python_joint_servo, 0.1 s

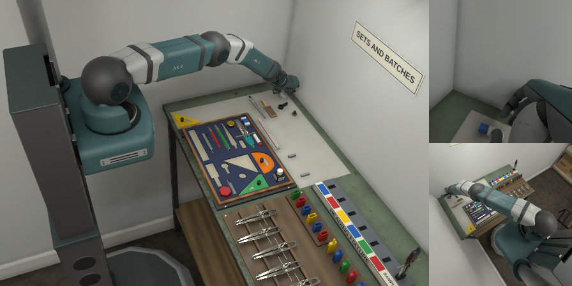R joints -22 93 39 6 35, 765 317 845, 4 39 -92, 100 -10 0, 11, tips 17 29 106, 17 66 108, 6 43 74. Torso joints 808. Base. Camera -33 -840 1893, 29 66 -70, 93 -38 3
arm.servo_j([-0.382, 1.619, 0.677, 0.098, 0.615])
arm.gripper.move(0.011)
arm.move_thumb(0.017, 0.029, 0.106)
arm.move_index(0.017, 0.066, 0.108)
arm.move_middle(0.006, 0.043, 0.074)
torso.move(0.808)
base.move(0.000, 0.000, 0.000)

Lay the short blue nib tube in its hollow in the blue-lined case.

arm.servo_j([-0.382, 1.628, 0.671, 0.090, 0.632])
arm.move_thumb(0.017, 0.028, 0.106)
arm.move_index(0.018, 0.066, 0.108)
